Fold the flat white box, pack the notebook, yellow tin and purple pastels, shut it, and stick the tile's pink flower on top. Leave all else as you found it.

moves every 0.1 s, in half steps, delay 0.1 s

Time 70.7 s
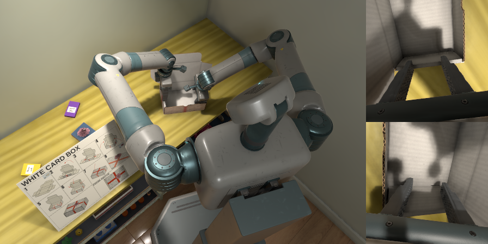C560 R546835485493594534480465592058e619722473 L504825476500600500521500402058e452717422

R534514509
R526522505
R518524504
R515522504
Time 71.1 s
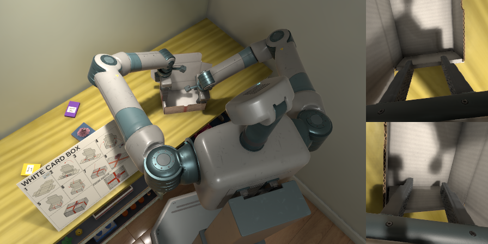C560 R548836486495594534480466592058e619723473 L504825476501600500521500402058e452717422

R508514503
R498494503504500495508
R495466503514500498500
R498442506526500503514
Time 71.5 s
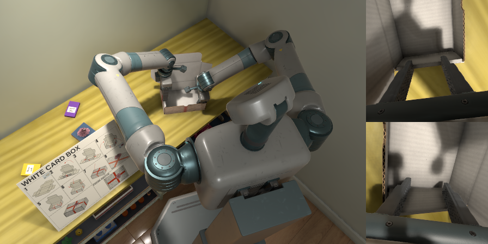C560 R549836486497593536480464591066e618723473 L504825476500600500521500402058e452717422

R500432510529502505500
R503440512525506504500e505474504
R503462512
R502482507507504501500
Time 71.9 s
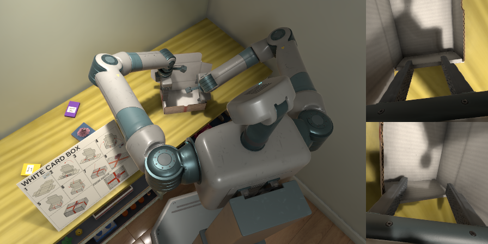C560 R549826488495587549483451585080e619719474 L504825476500600500521500402058e452717422

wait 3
R499500502
hold
hold
R499502502
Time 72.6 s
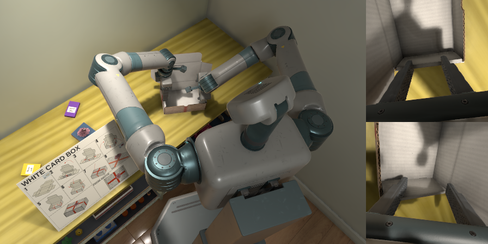C560 R549825488495586550483450585080e619719474 L504825476500600500521500402058e452717422

hold
R499502502
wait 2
R506508505498508499500
R517514508498514499500
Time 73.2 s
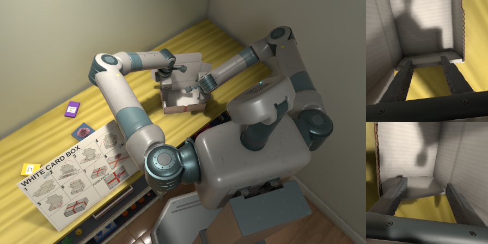C560 R549825488495586550483450585080e619719474 L504825476500600500521500402058e452717422

R520514510497516498500
R518510509498512499500
R517516508
R516526505500502497500
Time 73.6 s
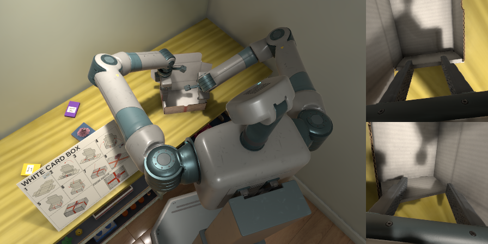C560 R550826489498587549490451587080e619721474 L504825476500600500521500402058e452717422

R515532504
R515532504499498494500
R515534504
R515540504495498493500
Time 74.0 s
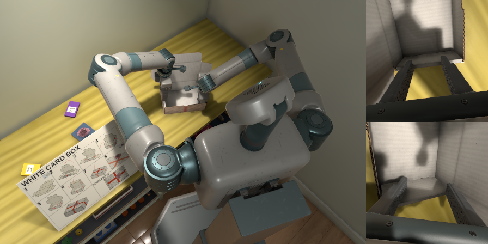C560 R549828489498587549492451587080e619723473 L504825476501600500521500402058e452717422

hold
hold
hold
hold
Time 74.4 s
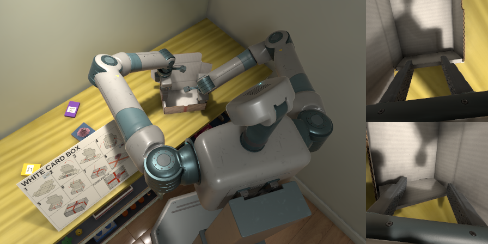C560 R549829490498586551491449585083e618724473 L504825476501600500521500402058e452717422

R515518497491500495500
R512504497491502495500
R514498498494502495500e500484503
R515494497
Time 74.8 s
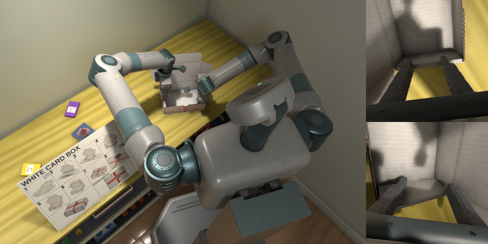C560 R549829490498586551491449586081e618723473 L504825476500600500521500402058e452717422

R517492498
R518492504
hold
R516500505
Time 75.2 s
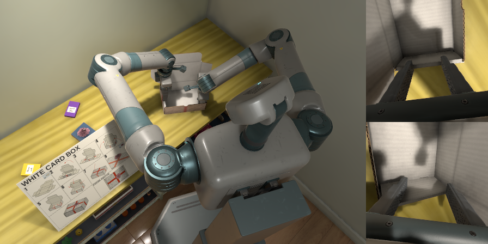C560 R550827489498587549492451587080e619721473 L504825476500600500521500402058e452717422

hold
hold
hold
R516504505
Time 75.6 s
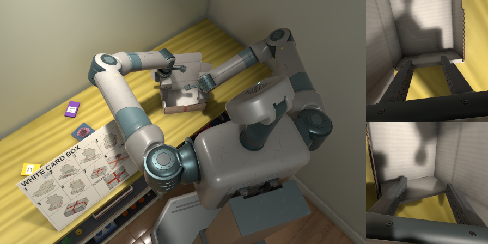C560 R550827489498587549492451587080e619721473 L504825476500600500521500402058e452717422

R519506505502496494500
R522504504
R523502506501496493500
L498532493499502502500
hold
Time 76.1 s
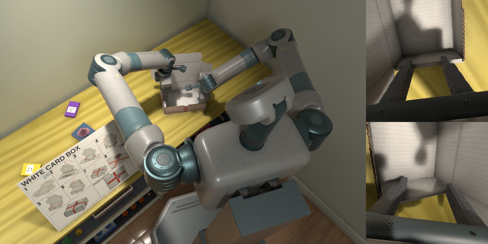C560 R551827490497587549491451587080e621721473 L504825476501600500521500402058e452717422

R516502505501498493500
hold
hold
hold
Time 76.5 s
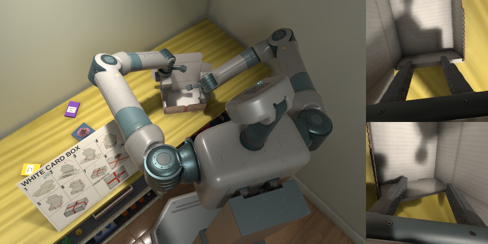C560 R551827490497587549491451587080e621721473 L504825476501600500521500402058e452717422

R513508503
R512516501
R512524501499498494500
R510532500
R510534500498498493500
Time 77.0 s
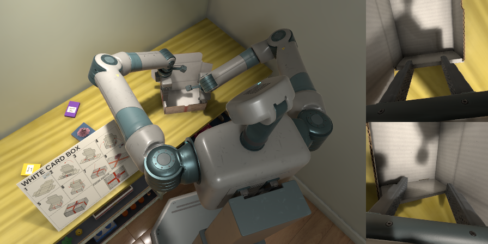C560 R551829490497587549490451587080e621722473 L504825476501600500521500402058e452717422

R509538502495500493500
R509538502
hold
hold
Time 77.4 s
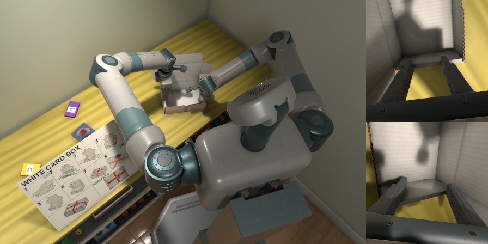C560 R551829489499586551490449585081e619724473 L504825476501600500521500402058e453718422

R509534502490498497500
hold
hold
R500512500 L497510485
R491490495e495478503 L494486475e483478492
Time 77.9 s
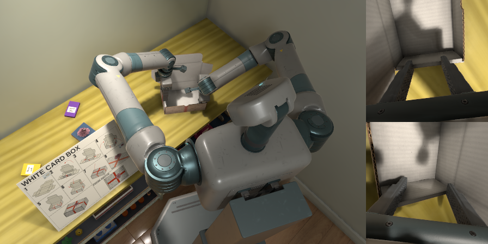C560 R551829490499586552490448585082e618724473 L504825476501600500521500402058e453718422

R490466487e498460506 L472462465499498502500e460460479
R495440473e505448507 L444442461500494500500e442448467
R505408458493498502500e522432507 L412442466500488500500
R518394451492498507500 L391460470500486500540
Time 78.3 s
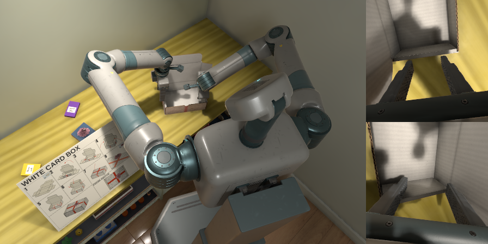C560 R550822487499588548489453587080e619716474 L497818471500600500523500403058e444710417

R534410466484494513500 L376482479500484500540
R551440487476492521476 L372496488500484500540
R563466507471488528500 L371504496499482502524e446506450
R567478515470488532500 L375510501499482502500e455508454
